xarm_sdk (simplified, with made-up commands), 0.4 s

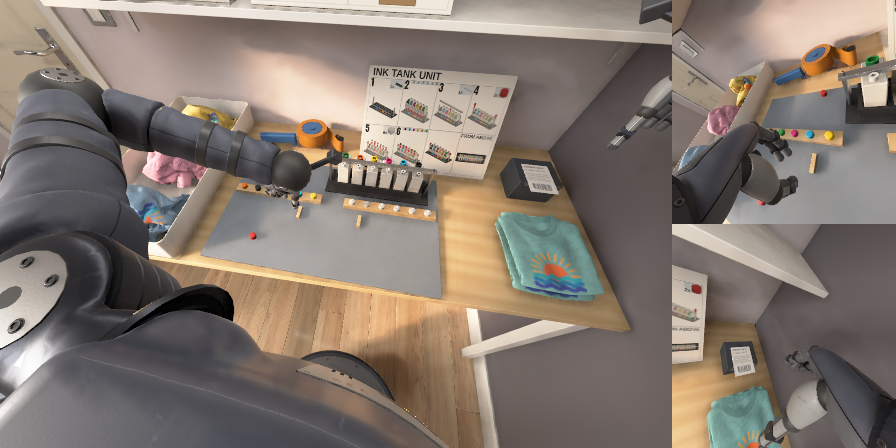R 700 -259 342, 0 0 -100, 89 -46 0, 96, tips 15 -12 123, 21 106 124, 4 106 125, -13 107 122, -28 104 102. L 439 332 107, 1 0 -100, -54 -84 0, 29, tips 15 -25 124, 24 -69 126, 7 -69 125, -10 -40 66, -21 -40 59. Base. Head 27 56. Camera 113 33 621, 50 25 -83, 46 -89 0
right.set_servo_cartesian([700.5, -259.2, 341.7, 179.8, 0.0, 62.7])
right.set_gripper_position(850)
right.move_thumb(15.0, -12.0, 123.1)
right.move_index(21.1, 105.7, 124.2)
right.move_middle(4.0, 106.3, 125.3)
right.move_ring(-12.5, 106.7, 121.6)
right.move_little(-28.1, 104.4, 102.2)
left.set_servo_cartesian([438.5, 331.9, 107.4, -179.9, -0.5, -32.7])
left.set_gripper_position(252)
left.move_thumb(15.1, -25.3, 124.3)
left.move_index(24.1, -68.6, 125.9)
left.move_middle(6.5, -68.9, 125.4)
left.move_ring(-9.8, -40.4, 66.0)
left.move_little(-21.0, -39.6, 58.9)
base.move(0.0, 0.0, 0.0)
head.move(27.1, 56.0)

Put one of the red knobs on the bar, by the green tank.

right.set_servo_cartesian([700.7, -259.6, 342.2, 179.8, 0.0, 62.7])
left.set_servo_cartesian([354.0, 392.5, 68.4, -179.8, -0.2, -17.3])
left.set_gripper_position(251)
left.move_thumb(15.2, -25.1, 124.3)
left.move_index(23.8, -67.9, 125.8)
left.move_middle(6.5, -68.4, 125.4)
left.move_ring(-9.8, -40.3, 66.0)
left.move_little(-21.5, -39.6, 58.3)
